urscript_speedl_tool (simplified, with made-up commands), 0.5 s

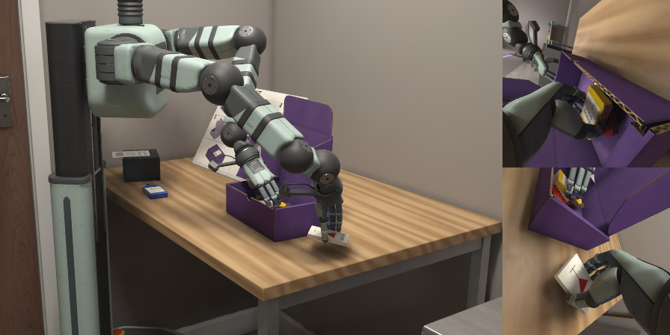R 173 504 1382, 8 100 0, 24 -2 97, 53, tips 13 5 105, 17 71 105, 4 71 106, -10 64 102. L 42 510 1599, 33 94 12, -40 2 92, 49, tips 13 -9 104, 18 -70 105, 4 -71 105, -11 -63 102. Base. Camera 1307, 0 25 97, 100 -1 0

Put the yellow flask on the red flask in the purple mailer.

right: speedl(in_tool([0.000, 0.000, 0.000, 0.00, 0.00, 0.00]), a=5)
right: rq_move(133)
right: set_thumb([0.000, 0.000, 0.000])
right: set_index([0.000, 0.000, 0.000])
right: set_middle([0.000, 0.000, 0.000])
right: set_ring([0.000, 0.000, 0.000])
left: speedl(in_tool([0.003, 0.000, 0.010, 0.00, 0.00, 0.00]), a=5)
left: rq_move(147)
left: set_thumb([0.000, 0.000, 0.000])
left: set_index([0.000, 0.000, 0.000])
left: set_middle([0.000, 0.000, 0.000])
left: set_ring([0.000, 0.000, 0.000])
set_base([0.000, 0.000, 0.000])
